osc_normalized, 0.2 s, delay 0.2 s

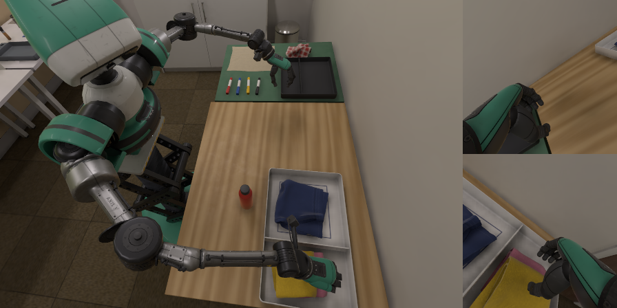R 684 -365 86, 0 0 -100, 100 0 0, 56, tips 15 11 124, 21 82 125, 4 82 125, -13 83 121, -28 85 109. L 555 372 177, 7 -14 -99, -100 4 -7, 39, tips 15 -20 124, 21 -74 125, 4 -74 126, -13 -75 122, -27 -76 110. Base. Camera 530 -493 876, -17 55 -82, 98 15 -10

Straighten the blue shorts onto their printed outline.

[-0.011, 0.018, 0.030, -0.001, 0.011, 0.013, -0.30, 0.000, -0.022, 0.000, 0.000, 0.016, 0.000, 0.000, 0.017, 0.000, 0.000, 0.018, 0.000, 0.000, 0.013, 0.000, 0.000, 0.000, 0.000, 0.000, 0.000, 0.000, 0.18, 0.000, 0.000, 0.000, 0.000, 0.000, 0.000, 0.000, 0.000, 0.000, 0.000, 0.000, 0.000, 0.000, 0.000, 0.000, 0.000, 0.000, 0.000]
